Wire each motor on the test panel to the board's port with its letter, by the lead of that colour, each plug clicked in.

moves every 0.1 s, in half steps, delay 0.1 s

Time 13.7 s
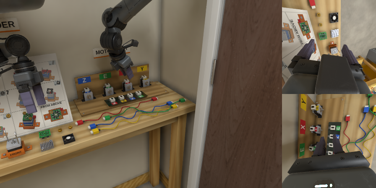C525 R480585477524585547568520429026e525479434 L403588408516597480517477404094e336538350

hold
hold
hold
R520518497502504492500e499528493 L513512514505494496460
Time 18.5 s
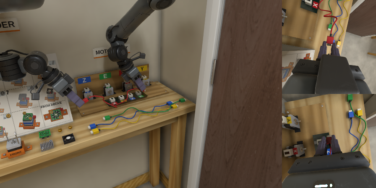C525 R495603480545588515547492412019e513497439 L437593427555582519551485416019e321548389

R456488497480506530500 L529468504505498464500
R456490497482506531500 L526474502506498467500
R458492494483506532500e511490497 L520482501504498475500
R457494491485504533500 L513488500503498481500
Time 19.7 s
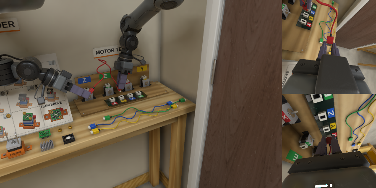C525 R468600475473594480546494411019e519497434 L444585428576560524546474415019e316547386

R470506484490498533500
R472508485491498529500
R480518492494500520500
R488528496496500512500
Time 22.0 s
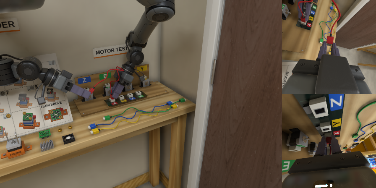C525 R460609471449582473548500412019e512506434 L444585428576560524546474415019e316547386

R499516493
R500520491
R499518493
R501514494
R502506492
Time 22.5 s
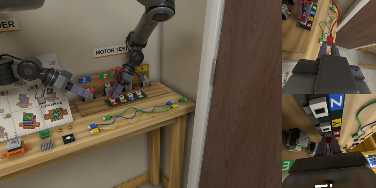C525 R460609471449582473548500412019e512506434 L444585428577560524546474415019e316547386

R504498493
hold
hold
R502500496
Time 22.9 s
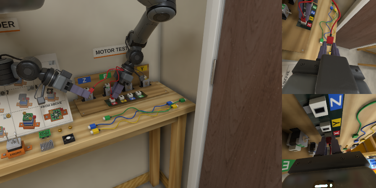C525 R460609471450583474547501412019e513506433 L444585428576560524547474415019e316547386

R500502500498500499510
R500502500498500499508
hold
hold
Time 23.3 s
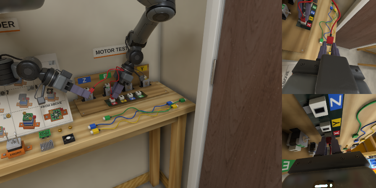C525 R460609471450582473547500412019e513506433 L444585428576560524546474415019e316547386

R502498501
R512480506
R525460508502498501500
R533446497510496507500
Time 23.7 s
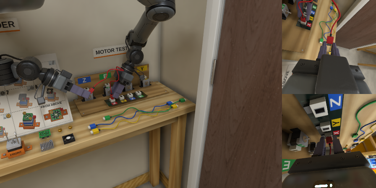C525 R461608472450583473547500412027e513505434 L444585428576560524547474415019e316547386

R533440476516492513511
R528448456522490518500e582468425
R515458449527488521500e576472415
R510464442528488519500e566476413
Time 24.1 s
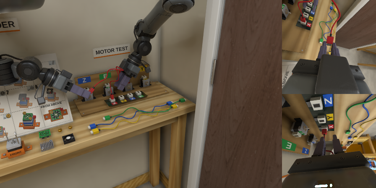C525 R468596468445581480552514415029e528498423 L444585428577560524546474415019e316547386

R507464443527486517500e555474416
R507464447530486516500e546472420
R504466448530484516500
R502468449528484515500
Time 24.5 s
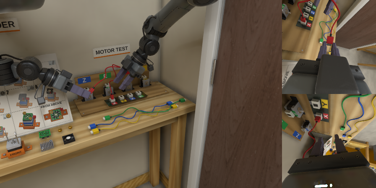C525 R470588455436577491557539427038e540492404 L444585428577560524546474415019e316547386

R499472450529484513500
R495474453530482511500
R493476453529482509500
R488476458529482509500
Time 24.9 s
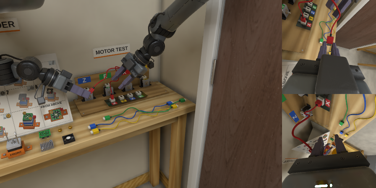C525 R470582445430572499560557444038e546486389 L444585428576560524546474415019e316547386

R486480459529480506500
R485482460529478504500
R481484463528476503500
R478488464526476502500
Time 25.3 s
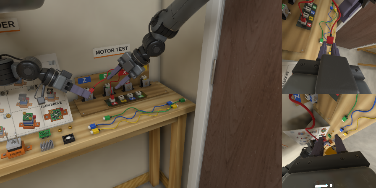C525 R467576435426568504564571471038e548482380 L444585428576560524546474415019e316547386

R475490469526476502500
R473492470524474501500
R468496474522474500500
R457510491518480500500
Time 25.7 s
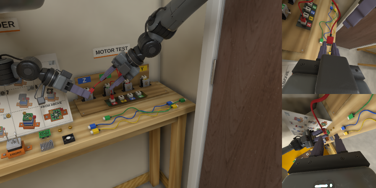C525 R461574427425566503566575499038e549480377 L444585428576560524546474415019e316547386

R450524510512488499500
R454528519504494500500
R466526518
R481514510
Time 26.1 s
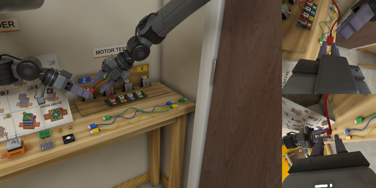C525 R451578428425566501565575513038e547487384 L444585428576560524547474415019e316547386

R494504503
hold
hold
hold
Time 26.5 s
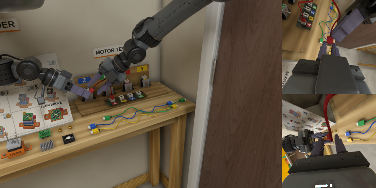C525 R449580429425566501565575513038e546489386 L444585428576560524546474415019e316547386

R496502503
R492506507
R489510508
R491508504501500498500
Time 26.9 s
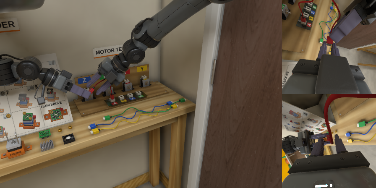C525 R448581430425566501565575513038e545490387 L444585428576560524547474415019e316547386

R496504503
hold
hold
R500500500500500500462
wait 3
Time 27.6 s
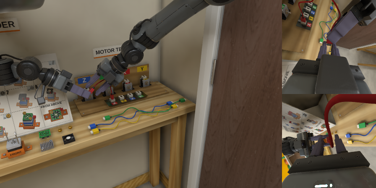C525 R447581431425566501566574513038e545491388 L444585428576560524546474415019e316547386

hold
hold
hold
hold
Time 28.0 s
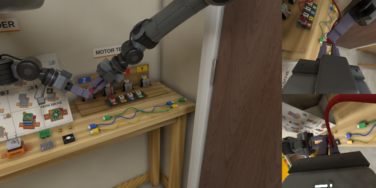C525 R447581431425566501566574513011e545491388 L444585428576560524547474415019e316547386

hold
hold
L500500500500500500510
L500500500500500500508
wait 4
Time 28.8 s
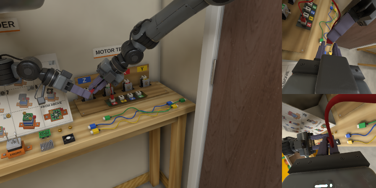C525 R447581431425566501566574513011e545491388 L444585428576560524546474415027e316547386

R505492507 L490492497
R519480519 L471476491
R528472537507498495500 L470476493498502508500
R528472555516496486500e505476512 L488492501498504521500
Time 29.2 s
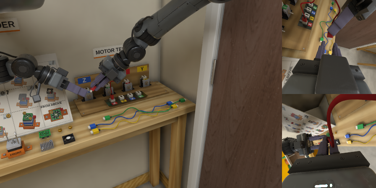C525 R450579434426567502566574514011e545490388 L440582427576561523547475415027e313546385

R526478568524494481500 L515510510496506529500
R522484570525494477500 L528522515496508534500
R520492569526494475500 L533534519497508537500
R521498572526496475500 L534540518495508536500
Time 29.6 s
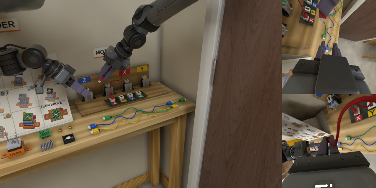C525 R454575446435575510574561527011e546487392 L442584429564575519547482414027e322549389

R522506575525496477500 L535544516495508536500
R520512578525496477500 L532548517495508536500
R519518580525498474500 L531550518495508536500
R519524580525498474500 L531552518495508536500
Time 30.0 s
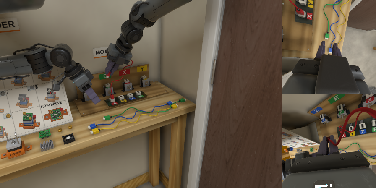C525 R460576465450583525583537541011e544488398 L451596433539591512545493411027e341552397

R519532584525498474500e479516545 L527548514496508529500
R521540585525498474500 L520536510498504521500
R520544587522500475500 L508522506500502513500
R522552584518500478500 L504510502
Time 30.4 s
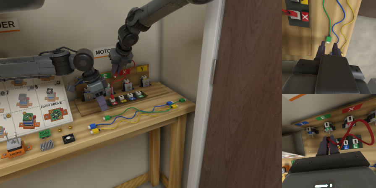C525 R464584484466585540587513547011e539492408 L456605436520598509542500409027e358550404

R529550578516500483500 L500502500
R544542566
R548526550
R543512534500500500500
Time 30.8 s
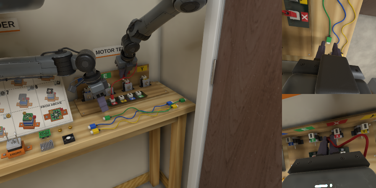C525 R471593499475585547588500548011e532498416 L456606436519598509542500409027e359550405

R528502519
R514500507
hold
hold
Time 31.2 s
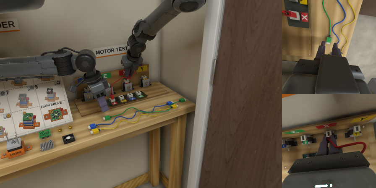C525 R477594504475585547588500548011e532498417 L456605436519598509542500409027e359550405

hold
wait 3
R495504506
R491508513
R486508522
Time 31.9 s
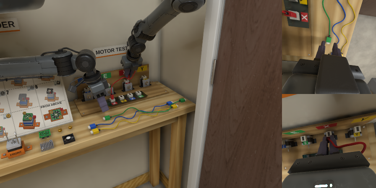C525 R477595505475585547588500548011e531498418 L456605436519598509542500409027e359550405

R484504526
R489502521
R494504511
R499508502
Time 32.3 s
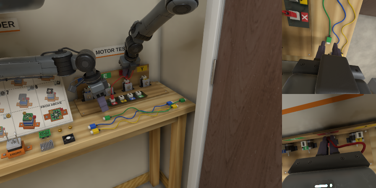C525 R474596509475585547588500548011e528500422 L456605436519598509542500409027e359550405

R498510499
R498506495
R497502492
R503502495
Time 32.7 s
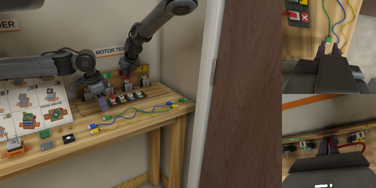C525 R474597509475585547588500547011e527500422 L456605436519598509542500409027e359550405

R508502502
R507502508
R499502511
R490502506
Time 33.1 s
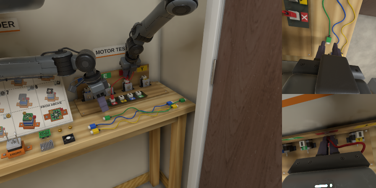C525 R475598510475585547588500548011e527500422 L456605436519598509542500409027e359550405

R491502500
R496502495
R499504493
R500512491
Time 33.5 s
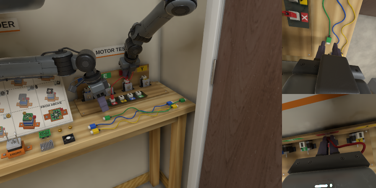C525 R474598510476585547588499547011e527501422 L456605436519598509542500409027e359550405

R499522488
R499524488
hold
R498520490
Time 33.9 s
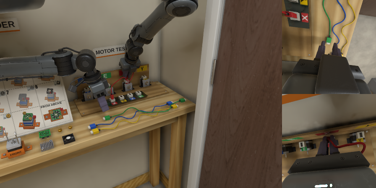C525 R474599510474584548588500547011e527501421 L456605436519598509542500409027e359550405

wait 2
R498522487
R498526487
R498524487
R498516490
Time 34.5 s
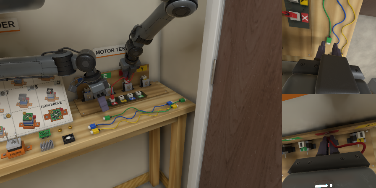C525 R474599510475584549588499547011e527502421 L456605436519598509542500409027e359550405

R502504496
R505494503
R504492505
hold
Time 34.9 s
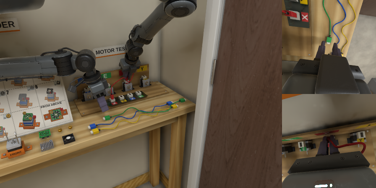C525 R474600510475585547588500548011e527502422 L456606436519598509542500409027e359550405

hold
hold
R504496502
R500502500500500500516
hold
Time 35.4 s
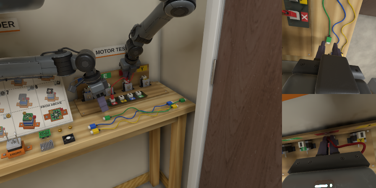C525 R474600510475585546588500548011e526501423 L456605436519598509542500409027e359550405

hold
hold
hold
hold
R501496498
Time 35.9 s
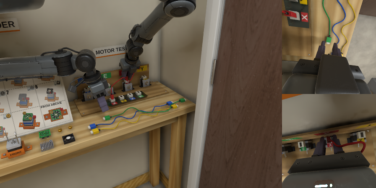C525 R474600510475585546588500548027e526502423 L456605436519598509542500409027e359550405

R506478488e516482490
R515456476e532468478
R521434464e544458464
R523420456
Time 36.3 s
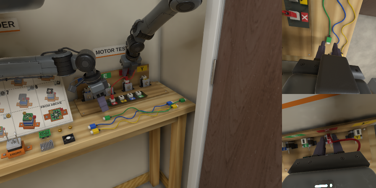C525 R476593506475585546588500548027e530498420 L456605436519598509542500409027e359550405

R526412450500500500500
R526416450500504500500
R524434458498518499500
R520458465496530498500
